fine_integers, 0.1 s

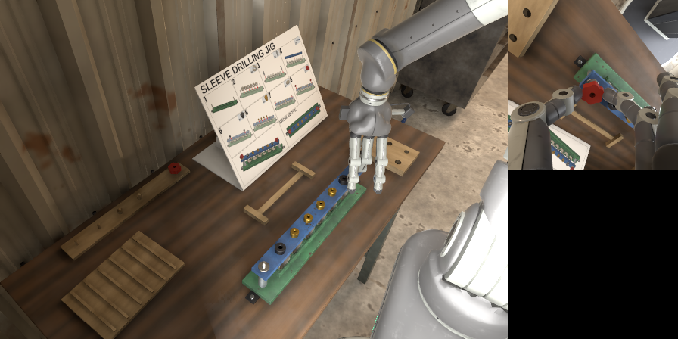R 318 -350 120, -2 3 -100, -48 88 4, 29, tips 0 -28 175, 30 99 175, 0 24 177, -30 95 176. Base. Camera 217 410 816, 32 -62 -72, -88 -47 2
31841,-35018,11994,7759,-30324,-559,2850,0,-2822,17535,3034,9947,17483,0,2358,17749,-3034,9522,17630,0,0,0

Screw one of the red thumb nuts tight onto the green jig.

31843,-35029,11483,7746,-30327,-553,1401,0,-1713,17180,3034,9923,17496,0,686,17167,-3034,9514,17637,4,-6,5
